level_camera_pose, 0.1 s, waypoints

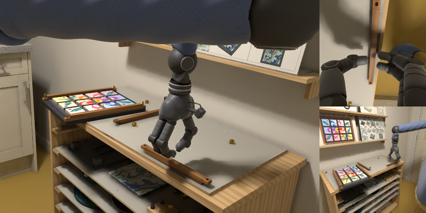R 68 437 870, -1 100 0, -72 -1 -69, 21, tips 0 -23 158, 15 21 160, -15 21 160. Base. Camera 493, 2 33 94, 100 -7 0
R517609468499600500428499431021t500500500i500500500m500500500 B500500500

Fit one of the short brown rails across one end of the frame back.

R518615467499600500427499431022t500500501m500500501
